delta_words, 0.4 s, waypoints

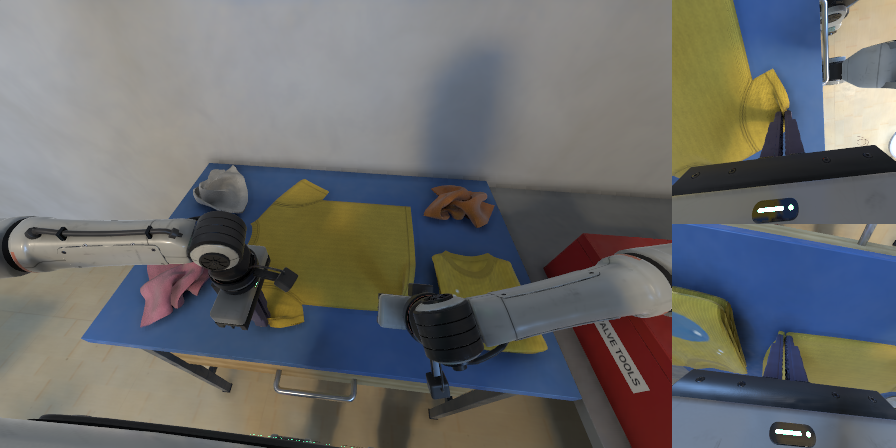R 141 519 233, 6 86 50, -99 0 11, 5. L -151 523 203, 0 100 0, -11 0 -99, 5. Base. Head 6 49. Camera 1318, 0 75 66, 100 0 0

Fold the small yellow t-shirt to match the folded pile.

R right 1 up 11 away 5 tipnear 5 tipleft 1 open 1 L right 1 up 25 away 12 ccw 1 open 1 B500500500 E499500
